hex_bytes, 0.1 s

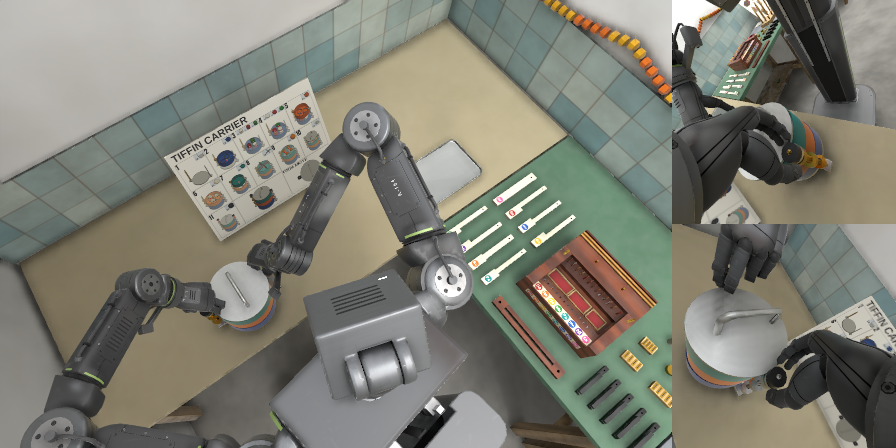R -167 1057 308, 8 100 -4, -89 9 45, 36, tips 12 15 104, 20 64 106, 5 64 105, -8 34 55, -18 33 48. L -307 1056 209, -10 100 0, -99 -10 -3, 36, tips 12 -15 105, 20 -64 106, 5 -63 105, -8 -34 56, -18 -33 49. Base. Camera 2026, 0 93 37, 100 0 0

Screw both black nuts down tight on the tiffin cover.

8028048047CC7E96348EA80080080080080080080080080080080080080080080080080080083A8136368EE800800800800800800800800800800800800800800800800800800
